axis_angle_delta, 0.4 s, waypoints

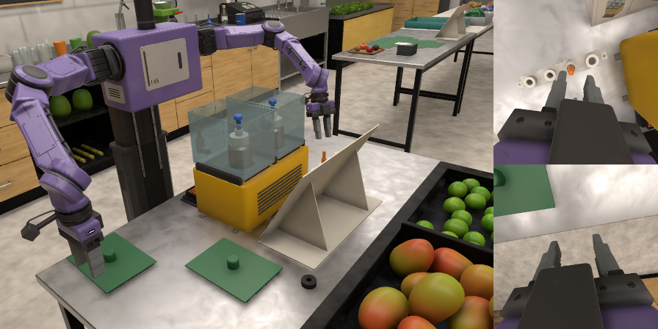R 519 -594 146, 1 0 -100, 100 0 1, 54. L 566 334 141, 25 -15 -96, -48 -88 1, 30. Base. Camera 1238 -884 718, -58 68 -45, 77 64 -4

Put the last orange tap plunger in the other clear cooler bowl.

right position: 0.0 0.0 0.0
left position: 0.5 0.5 -7.7; rotation: 0.50 -0.86 0.15 0.4
base: 0.0 0.0 0.0
